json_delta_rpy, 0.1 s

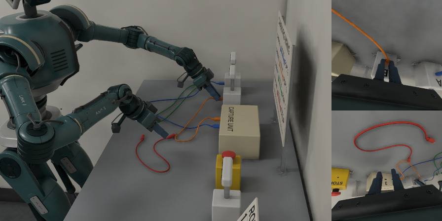R 462 -113 948, 49 39 -78, -64 77 -2, 26. L 617 278 906, 61 0 -79, 1 100 0, 12. Base. Camera 704 -1265 1587, -17 89 -43, 98 17 -5

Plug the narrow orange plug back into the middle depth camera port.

{"left": {"position": {"x": 2.3, "y": 0.3, "z": 0.0}, "grip": 0.00}}
